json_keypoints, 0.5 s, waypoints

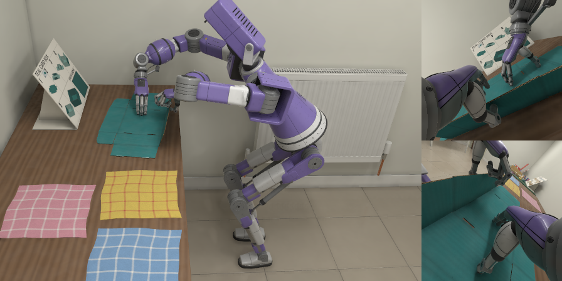R 583 -179 15, 3 3 -100, -5 100 3, 96, tips 15 -13 122, 21 106 124, 4 106 125, -13 107 122. L 488 -67 67, 41 0 -91, -91 0 -41, 27, tips 16 -18 106, 16 -76 107, 6 -44 74, -10 -40 66. Base. Camera 498 1731 1051, -11 -84 -54, -99 9 6
{"right": {"points": [579.1, -182.8, 134.8, 585.4, -236.5, 13.0, 580.1, -120.7, 16.9], "thumb": [15.4, -12.5, 121.7], "index": [21.1, 105.7, 124.2], "middle": [3.6, 106.1, 125.5], "ring": [-12.5, 106.7, 121.6]}, "left": {"points": [438.6, -67.2, 176.1, 466.2, -66.9, 57.0, 509.4, -66.9, 76.4], "thumb": [16.2, -17.7, 106.3], "index": [16.1, -76.3, 107.2], "middle": [6.1, -43.7, 74.1], "ring": [-10.2, -40.3, 66.0]}, "base": [0.0, 0.0, 0.000]}

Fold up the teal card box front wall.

{"right": {"points": [578.3, -183.4, 122.9, 582.9, -234.1, 1.3, 577.7, -125.5, 4.5], "thumb": [18.0, -7.9, 122.6], "index": [21.1, 105.6, 124.3], "middle": [4.8, 99.8, 127.2], "ring": [-12.6, 106.7, 121.6]}, "left": {"points": [469.3, -66.9, 181.2, 496.9, -66.7, 62.2, 539.3, -66.8, 81.1], "thumb": [15.2, -17.6, 104.6], "index": [15.8, -76.4, 107.2], "middle": [6.1, -43.7, 73.4], "ring": [-10.2, -40.2, 65.4]}, "base": [0.3, 0.0, 0.000]}
